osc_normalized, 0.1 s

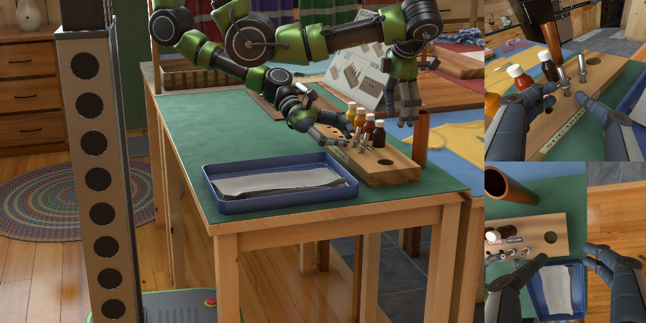R 570 -266 967, 0 0 -100, 11 -99 0, 53, tips 0 -35 145, 12 34 147, -12 34 146. L 498 -96 865, 82 -45 -36, -56 -78 -29, 26, tips 0 22 145, 12 -21 146, -12 -21 146. Base. Camera 74 -1561 1389, 10 93 -36, 99 -12 -3

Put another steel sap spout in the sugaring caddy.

[0.000, 0.000, 0.000, 0.000, 0.000, 0.000, 0.16, 0.000, 0.000, 0.000, 0.000, 0.000, 0.000, 0.000, 0.000, 0.000, -0.045, 0.103, 0.067, 0.009, 0.046, 0.035, 0.58, 0.000, 0.000, 0.000, 0.000, 0.000, 0.000, 0.000, 0.000, 0.000, 0.000, 0.000, 0.000]
